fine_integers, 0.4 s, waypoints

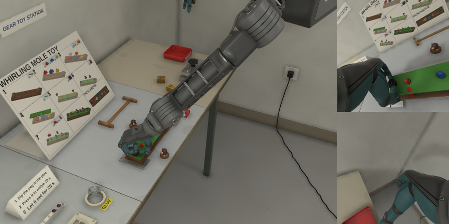R 560 24 200, -1 32 -95, 74 -64 -23, 72, tips 15 -12 123, 16 105 124, 6 44 75, -10 40 66. L 152 792 24, 1 1 -100, -80 -60 -1, 10, tips 18 -29 107, 18 -64 108, 6 -44 67, -10 -41 59. Base. Camera -514 1403 862, 52 -61 -59, -75 -66 1
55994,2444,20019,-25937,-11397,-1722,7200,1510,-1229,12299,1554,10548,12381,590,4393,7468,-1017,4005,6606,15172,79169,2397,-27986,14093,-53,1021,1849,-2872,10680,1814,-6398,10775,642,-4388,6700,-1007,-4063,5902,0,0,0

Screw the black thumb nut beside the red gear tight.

56031,2528,20035,-25938,-11399,-1729,7193,1492,-1201,12307,1571,10563,12422,591,4391,7457,-1021,4020,6649,15040,79319,2397,-22251,22115,-26,783,1707,-3081,10560,1817,-6299,10660,646,-4491,6508,-1008,-4236,5778,41,9,-3
